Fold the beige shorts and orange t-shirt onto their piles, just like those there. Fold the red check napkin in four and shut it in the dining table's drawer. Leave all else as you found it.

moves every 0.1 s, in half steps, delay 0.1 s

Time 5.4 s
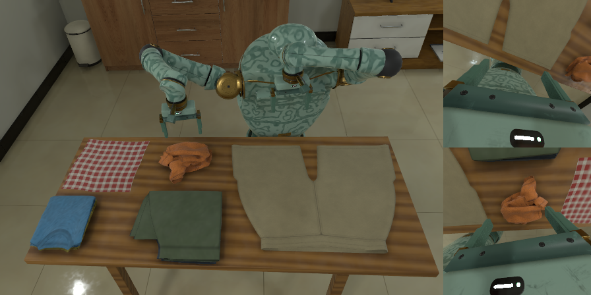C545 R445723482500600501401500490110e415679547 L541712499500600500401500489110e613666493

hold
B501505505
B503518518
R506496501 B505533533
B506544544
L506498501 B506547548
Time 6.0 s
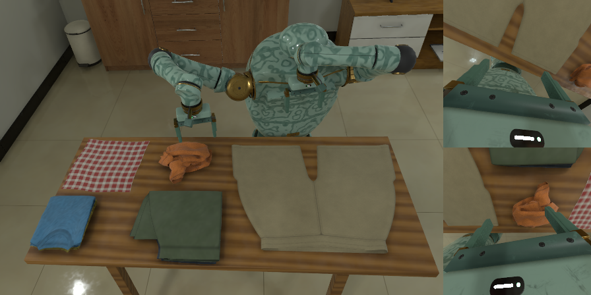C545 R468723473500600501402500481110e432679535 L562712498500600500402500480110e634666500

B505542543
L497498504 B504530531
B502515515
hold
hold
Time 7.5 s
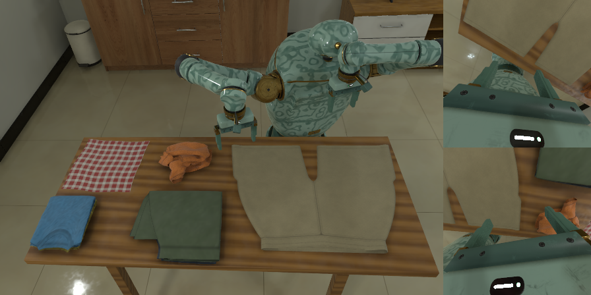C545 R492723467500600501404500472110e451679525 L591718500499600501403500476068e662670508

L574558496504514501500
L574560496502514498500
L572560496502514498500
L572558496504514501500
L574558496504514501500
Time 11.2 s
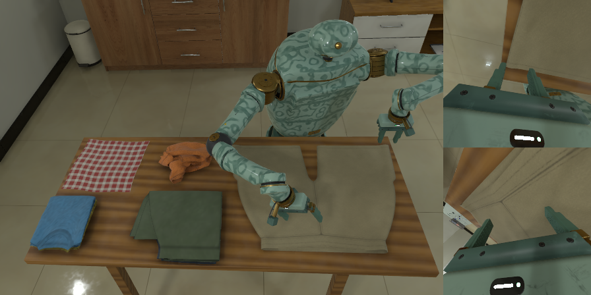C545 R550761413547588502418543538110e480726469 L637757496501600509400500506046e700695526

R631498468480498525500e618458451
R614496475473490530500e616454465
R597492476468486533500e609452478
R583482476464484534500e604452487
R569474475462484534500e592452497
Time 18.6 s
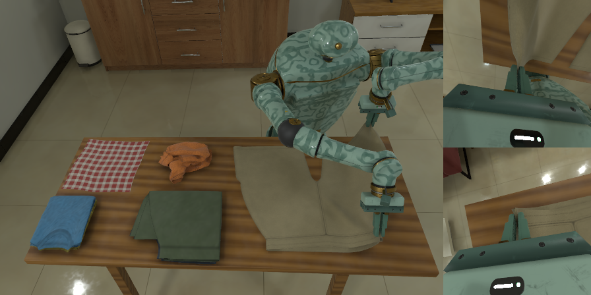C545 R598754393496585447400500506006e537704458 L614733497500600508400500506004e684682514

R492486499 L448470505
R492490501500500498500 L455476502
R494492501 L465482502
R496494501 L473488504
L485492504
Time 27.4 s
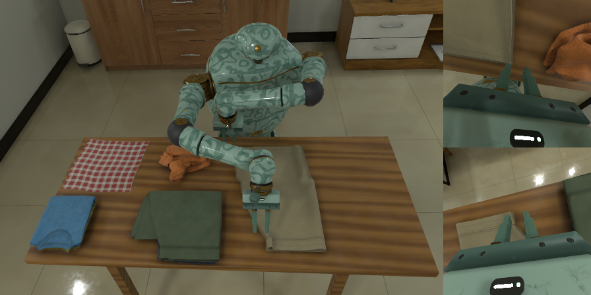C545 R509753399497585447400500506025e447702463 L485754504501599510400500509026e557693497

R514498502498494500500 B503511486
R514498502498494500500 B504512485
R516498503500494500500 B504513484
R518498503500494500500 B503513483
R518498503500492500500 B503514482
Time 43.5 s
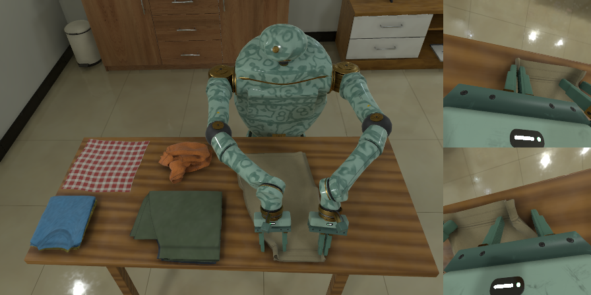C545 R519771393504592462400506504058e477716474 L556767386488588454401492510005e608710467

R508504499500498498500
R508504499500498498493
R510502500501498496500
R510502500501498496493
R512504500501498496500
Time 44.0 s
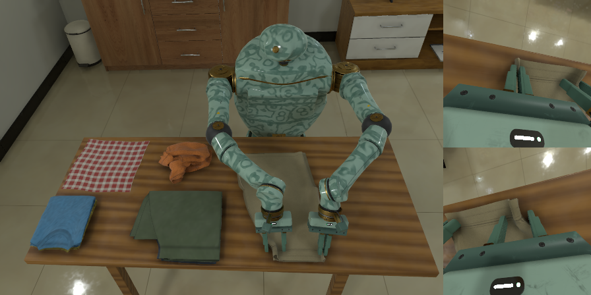C545 R521771393506592462400508503044e477716474 L556767386488588454401492510005e607710467

R512502500501498496493
R512502500499498496500
R510504500499498496493
R510502502
R508504501500498498493
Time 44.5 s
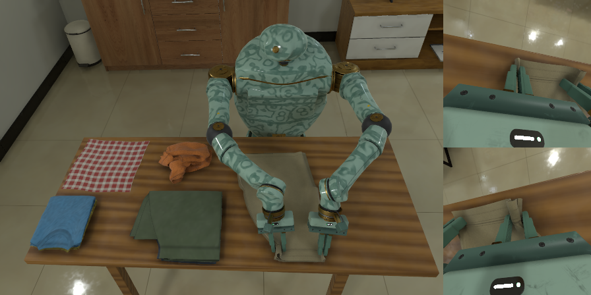C545 R524770392511592462401513501023e477717474 L556767386488588454401492510005e607710467

hold
R502504500500500500493
hold
R500506500502500500496
hold
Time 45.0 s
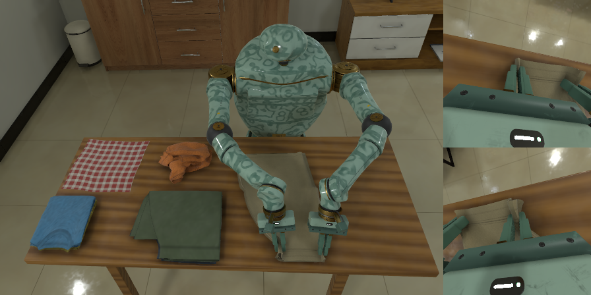C545 R525770392512592461401513501011e478717474 L556767386488588454401492510005e607710467

hold
R499494504498500502495 L501488504496500499500
R501478506493500503495 L501474506494500499500
R501462508489500502500 L500460510492500501500
R500448510488500500500e465466502 L502450513490500500500
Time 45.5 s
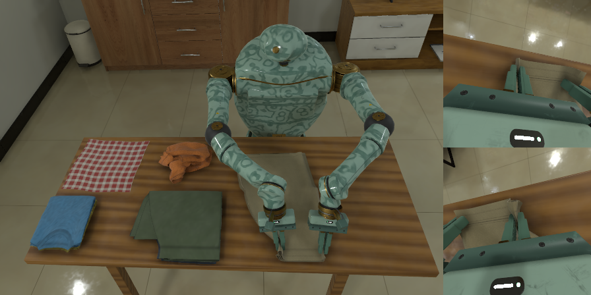C545 R525768393512591460401513500006e476716474 L556765386488587452401492510006e609708467

R502442514488500500500 L502444514488500500500
R500442512487500502500 L502446513487500502500
R500446510489500502500 L500452512487500502500
R500454510492500501500 L500460510490500500500
R501466508494500501500 L501468508494500499500
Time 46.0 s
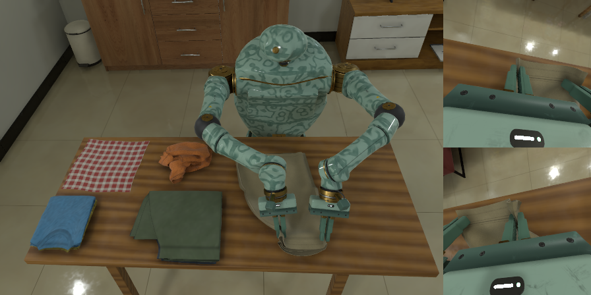C545 R525754396511586450401512499006e468707475 L556751389487581442401493511005e617700469

R501476504494500501500 L501478506496500499500
R502486502 L501488504
R500494502
hold
hold
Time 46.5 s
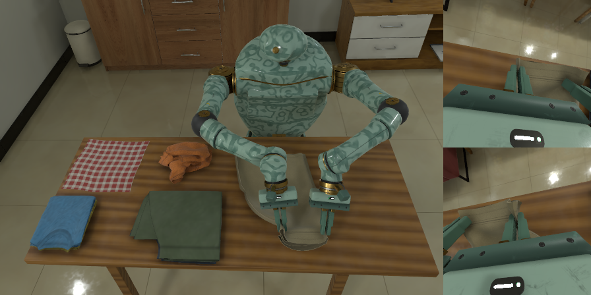C545 R526749397511584447401512498006e466705475 L556746390488579439401493511005e618698470

R498484500496500499500 L500484502496500501500
R498470500492500501500 L500468500490500500500
R496454499486500502500 L500450500486500500500
R496444497484500501500 L502440502484500501500
R496440497482500501500 L502434502482500501500
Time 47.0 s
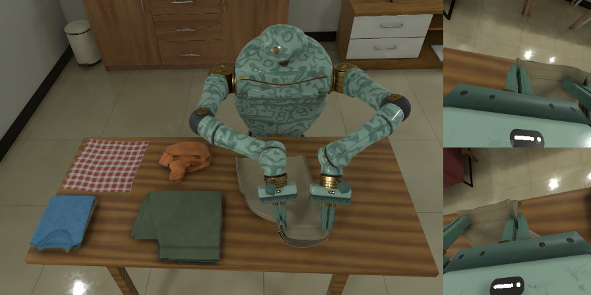C545 R525742396511579440401511497006e464702476 L556738390488573433401494512006e619695471

R494440497481502503500 L502434500482500501500
R494438497481502503500 L500434500482500501500
R494438497482500501500e490470509 L502434500482500501500
R494436497482500501500 L502434500482500501500
R494436497481500503500 L502434500482500501500
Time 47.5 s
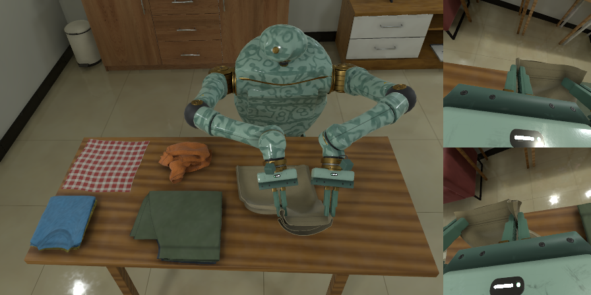C545 R524723395510567426401510496006e460694478 L556718390486559421401494513006e623687475

R496438499481500503500 L502434500482500501500
R496438497483502503500 L502434502482500501500
R494436497484502501500 L502432502484500499500
R494434499484502501500 L504432501484500499500
R494434499483500503500 L502434500484500501500
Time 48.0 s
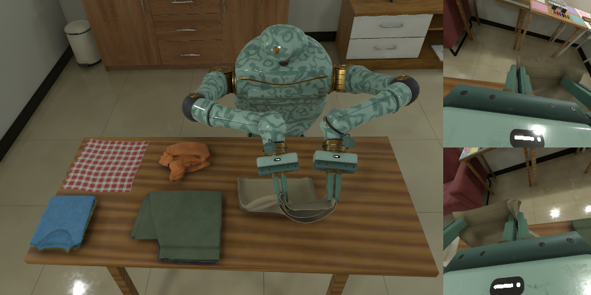C545 R524708394510555417401508494006e459690480 L556703390485547413401496514006e624682477

R494436499483500503500 L504434503484498501500
R494434499484502501500 L504432503484498501500
R494434499484502501500e503476509 L504434503484500499500
R494434497483502503500e502474511 L504432501482500499500e499488506
R494434499484502501500 L504432501482498501500
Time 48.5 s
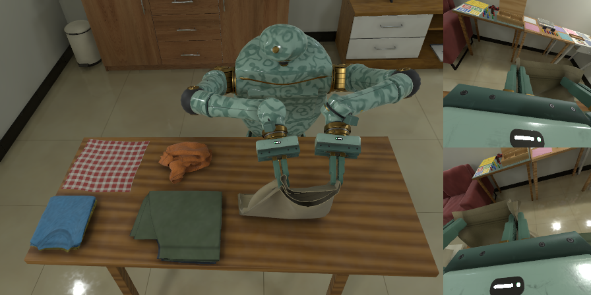C545 R524691394509542410400506493006e459684482 L556685391485533407401497515006e625676480

R494434497484502501500 L504434499484498501500
R494432499483502503500 L504430501484500499500
R494432499483502503500 L504432501484500499500
R496434499486502502500 L504432501486498500500
R494434497488502500500 L504434499488498500500
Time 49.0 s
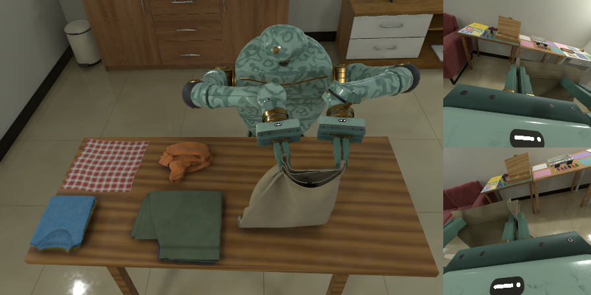C545 R524672393509528404400504492006e461678484 L556665391485518403401498515005e623672483

R494432499488502500500e510478510 L504434499488498500500
R494432497487502502500e512476512 L504432499488498500500
R494434497487502502500 L504432499488500500500
R494440497489502502500 L502440498490500500500
R494448497492502501500 L504448499490498500500
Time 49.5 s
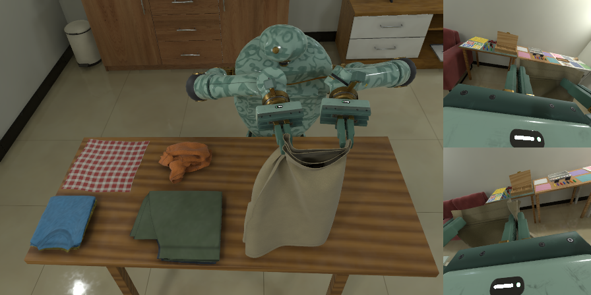C545 R524656392509518402400503491006e464674486 L556650390484509402401499516005e620669484

R494460499492502501500 L504460499492498501500
R494472499 L504472499
R494484499 L504484501496498499500
hold
hold
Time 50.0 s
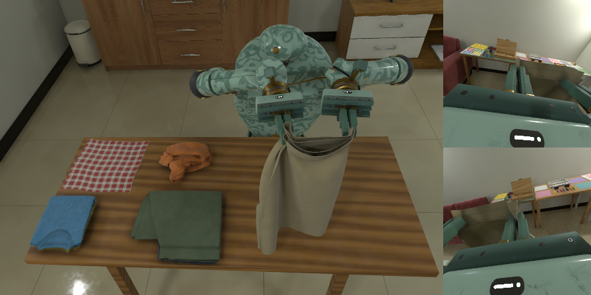C545 R524648391509514401400502491006e467672487 L556642390485503401401499515005e618667485

hold
hold
hold
hold
hold
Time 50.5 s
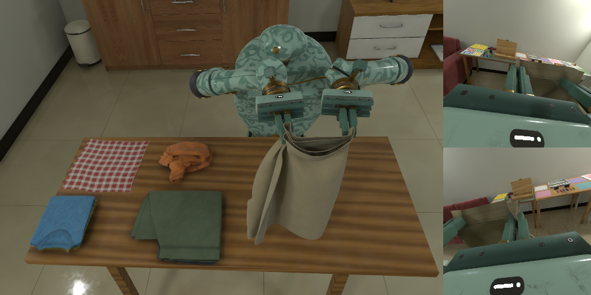C545 R524648391509514401400502491006e467672487 L556642390485503401401499515005e618667485

hold
hold
hold
hold
hold
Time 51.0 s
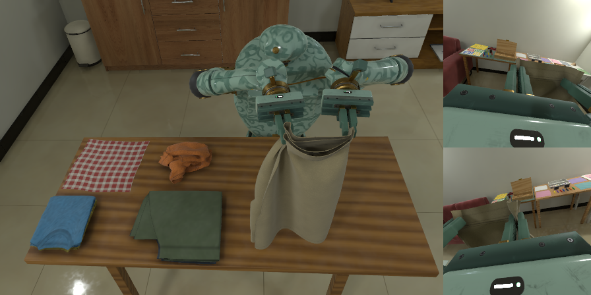C545 R524648391509514401400502491006e467672487 L556642390485503401401499515005e618667485

hold
hold
hold
hold
hold
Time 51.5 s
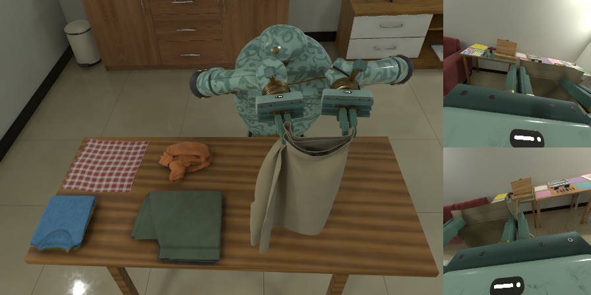C545 R524648391509514401400502491006e467672487 L556642390485503401401499515005e618667485

hold
hold
hold
hold
hold
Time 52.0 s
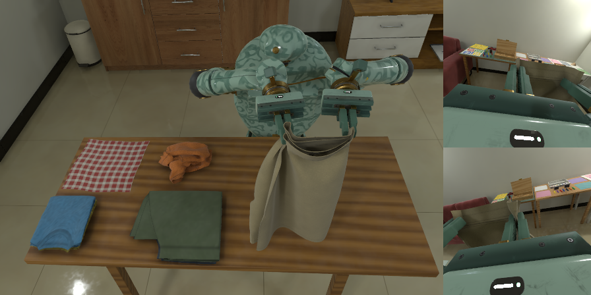C545 R524648391509514401400502491006e467672487 L556642390485503401401499515005e618667485

hold
hold
hold
hold
hold
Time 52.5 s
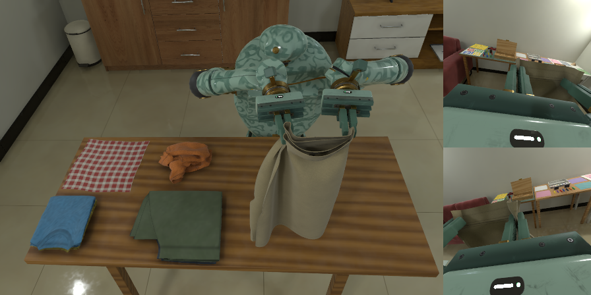C545 R524648391509514401400502491006e467672487 L556642390485503401401499515005e618667485

hold
hold
hold
hold
hold
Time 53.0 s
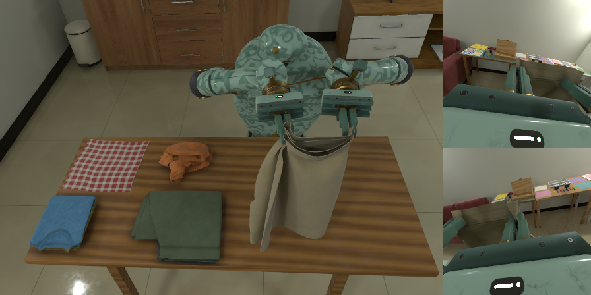C545 R524648391509514401400502491006e467672487 L556642390485503401401499515005e618667485

R496490497 L503490496
R497484493 L499484492
R499488496 L501488494
hold
hold
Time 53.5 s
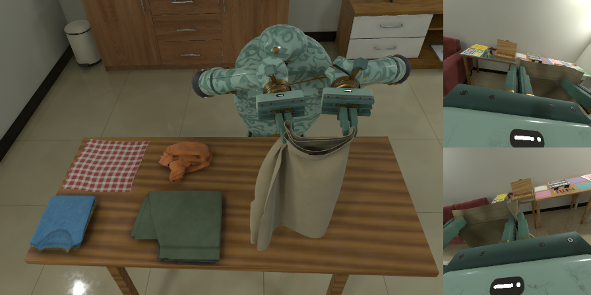C545 R524646390509514401400502492006e470671487 L555640388485503401401499515005e616666484

hold
L502498502 B500498500
B500491500
B500481500
B500470500
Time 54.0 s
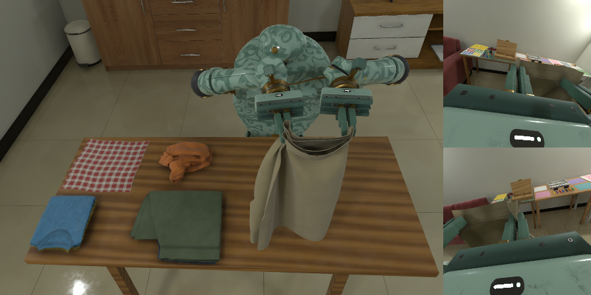C545 R522646390508514401400502492006e468671487 L554640389485503401401499515005e614666484

B500460500
B500452500
B500444500
B500439500
B500436500
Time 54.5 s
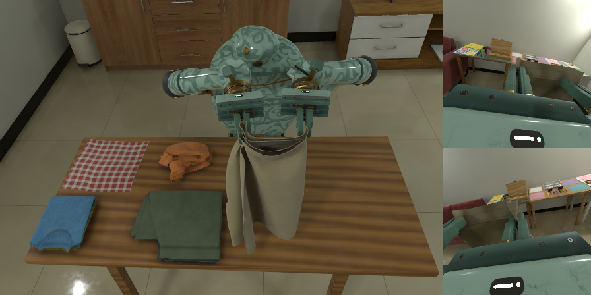C545 R492646392508514401400502492006e438671489 L524640390485503401401499515005e584666486

B500434500
B500434500
B499437499
B499441500
L506498503500500500500 B500447500
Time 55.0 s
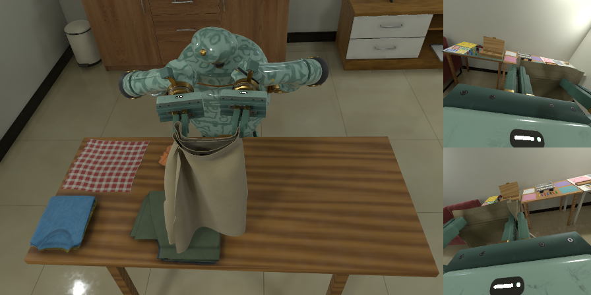C545 R457646394508514401400502492006e403671491 L488640393485503401401500515005e549666488

L506498501 B500454500
B500463500
B500473500
B500484500
hold
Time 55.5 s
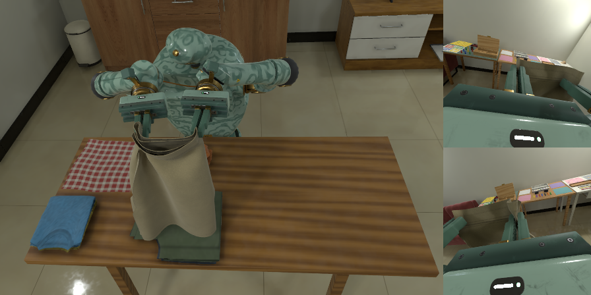C545 R439646395509514401400502492006e386671492 L471640394485503401401499515005e533667489

hold
hold
hold
R497498504500500500500 L497498504500500500500
R502498502 L502498502
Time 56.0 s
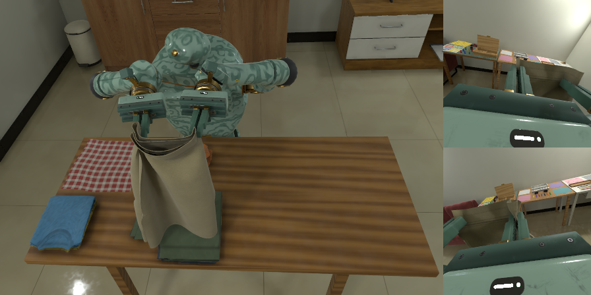C545 R439646395508514401400502492006e385671492 L470640394485503401401499515005e531667489

R499504496 L501502496
R496510489 L500510488
R491520480 L497522481
R492528474 L496530475
R492536478500502500500 L497534479
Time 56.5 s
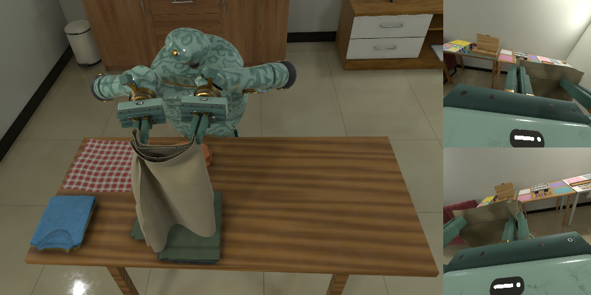C545 R438650392509514401400502491006e385673491 L470644390485503401401499515005e530668488

R494538489 L500538490500500498500
R496532510 L502532513
R499524530502502500500 L504526533502498498500
R501518543 L505518543
R500514547e470492511 L506514546504500499500
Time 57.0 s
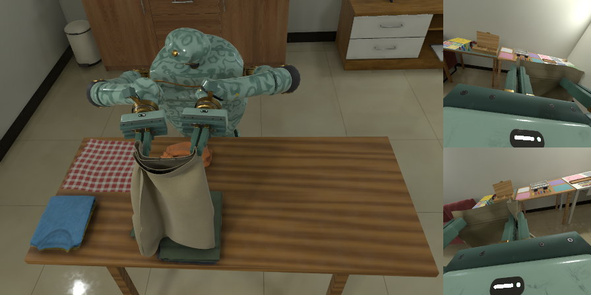C545 R438659395508515401400502492006e379677490 L470653393485504401401500515005e535671487

R500514545504500501500 L506512546
R502514545 L506512548
R502514545 L506516546502498500500
R500516545504502501500 L506518546504498501500
R501520543504502499500 L505520543504498499500
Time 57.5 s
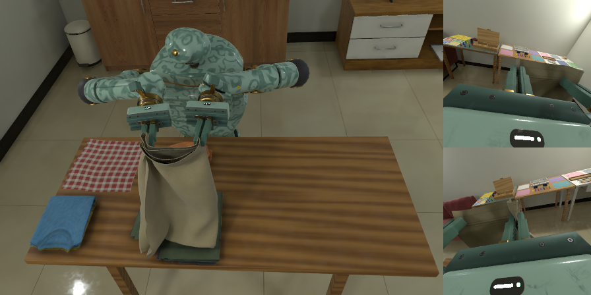C545 R439663406509516402400502492006e373676492 L471657404485506401401499515005e541669491

R501522543504502499500 L505520543504500499500
R501524541506502501500 L505522541504500499500
R501524541506502501500 L505524541506500499500
R501524541e486494510 L505524541506498499500
R501524541504500501500e486492512 L505524543504498499500
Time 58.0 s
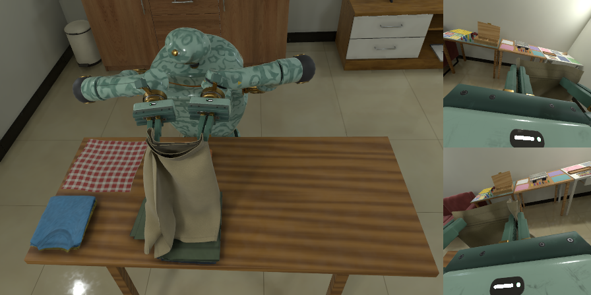C545 R439670417508520402400503492006e369676494 L471663415485511402401499515005e546668494

R501526541506500501500e488490512 L505526541504500499500
R501528539506502499500e491496507 L507526540504500499500
R501526539504502499500e495496505 L505526539504498499500
R501528539504502501500 L505528539506498499500
R500526535504502501500 L504528537
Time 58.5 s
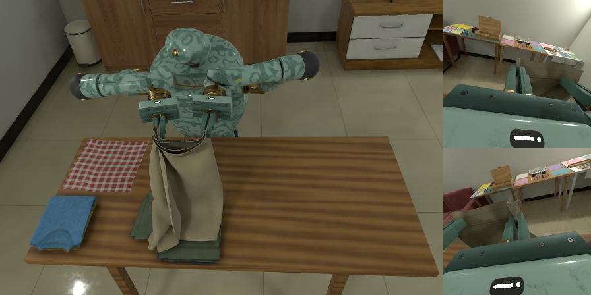C545 R440677427508524403400504492006e365674496 L472671425485514402401498515005e550667497

R503524531506500501500 L504524533504500499500
R502518525 L504518527
R499514518 L503512519
R498508512502502500500 L502506511502498498500
hold
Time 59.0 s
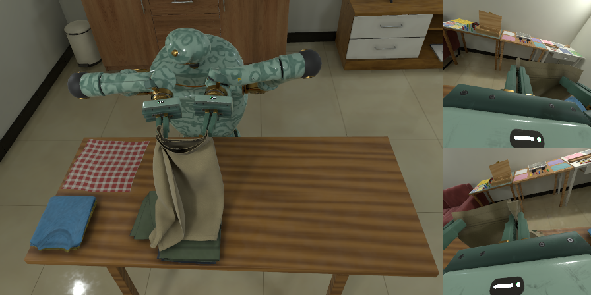C545 R440683434508527404400504492006e364673497 L472676432485517403401498515005e552666499

hold
L502500502500500500500
hold
hold
hold
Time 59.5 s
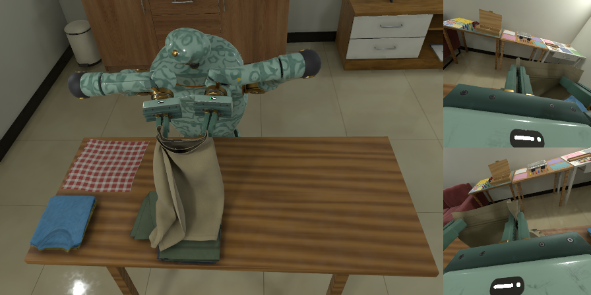C545 R440683434508527404400504493006e364673497 L472677432485517403401498515005e552666499

R498498500 L502496502
R497488493 L501488494
R496478485498500502500 L500480486498500502500
R494466477497500504500 L498470475497500504500
R491456468497500506500 L495462469497500506500
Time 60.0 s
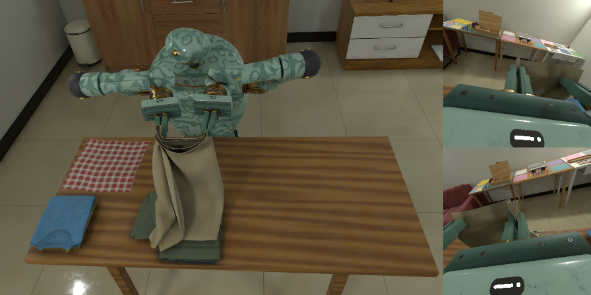C545 R440678430508527404400503492006e365673497 L472673428485516403401497515005e551666499

R490452466497500506500 L492460466497498506500
R488454465497502506500 L492460464495498505500
R484454465495500505500 L490460464495500505500
R484454463495500507500 L488462463497500506500
R482456462495500507500 L486462463497500506500
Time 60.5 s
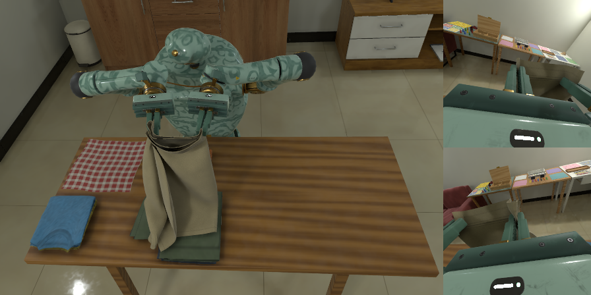C545 R437667421507525403400498492006e367673496 L470663419484513402401492515005e547666496

R482456462495500505500 L486462463495500505500
R480456462495500505500 L486464461495500505500
R478458462497502508500e512494500 L484468461495500505500
R474460461497502508500e512494500 L480468462495498505500
R472462463495500507500e508496499 L478468462495498507500
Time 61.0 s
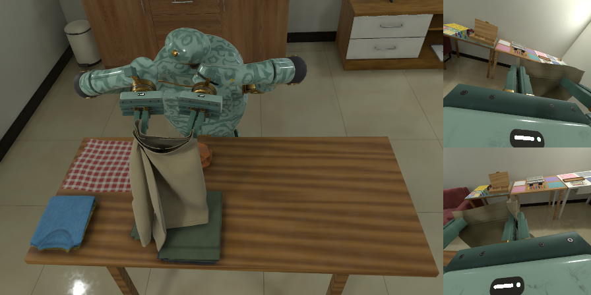C545 R432655409506522403401491492006e371672495 L465653407484509402402488515005e537667491

R468464462495500507500 L474470463495500507500
R466464464495500507500 L474472463497500508500
R466466464495500507500 L472476463497498508500
R461468465495500507500 L470476464495498505500
R463474467495502505500 L469478468495498505500
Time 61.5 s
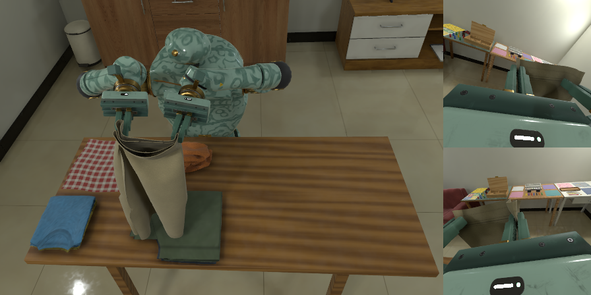C545 R425647399506519402401485491006e373672495 L457647397484505401403482515005e526668487

R468476472495502505500 L474482475497498506500
R475482481 L483486481497498504500
R482486489497500504500 L488490488497500504500
R489490494 L495494495
R494494499
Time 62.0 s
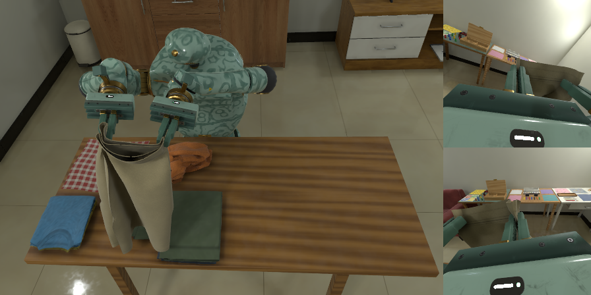C545 R419643393506517402402482491006e375672493 L451644391484502401403479515005e514670485

hold
R495496503
L504498503500498500500
hold
hold
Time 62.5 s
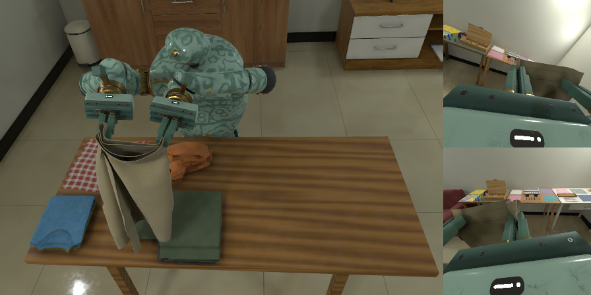C545 R419643393506517402402482491006e375672493 L451644391484502401403479515005e514670485

hold
hold
hold
hold
hold
